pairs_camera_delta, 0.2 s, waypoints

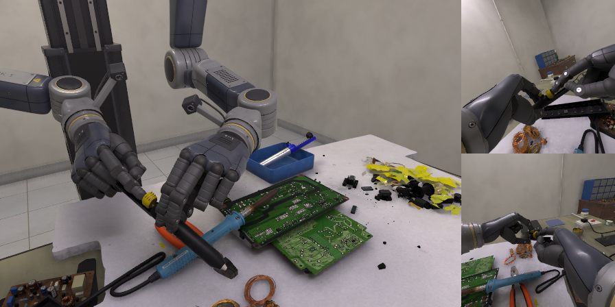R -126 53 473, 72 68 9, -2 15 -99, 0, tips 33 78 95, 30 110 121, 5 40 64, -10 38 59, -22 37 55. L -74 82 400, -44 88 -15, 13 23 96, 14, tips 10 -30 124, 22 -58 125, 6 -59 125, -10 -43 56, -22 -42 51. Camera 372, -3 -92 -40

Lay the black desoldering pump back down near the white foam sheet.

R: position x=+2 y=+3 z=+3 rotation rx=+1.5 ry=-1.8 rz=+0.3 thumb thumb_x=+0 thumb_y=+0 thumb_z=+0 index index_x=+1 index_y=-1 index_z=+1 middle middle_x=+0 middle_y=+0 middle_z=+0 ring ring_x=+0 ring_y=+0 ring_z=+1 little little_x=+1 little_y=+0 little_z=+0 | L: position x=-10 y=-4 z=+2 rotation rx=-0.2 ry=+1.2 rz=+0.9 grip=-14 thumb thumb_x=+8 thumb_y=-30 thumb_z=-12 index index_x=-2 index_y=+17 index_z=-7 middle middle_x=+0 middle_y=+13 middle_z=-7 ring ring_x=+0 ring_y=+0 ring_z=+0 little little_x=+0 little_y=+0 little_z=+0
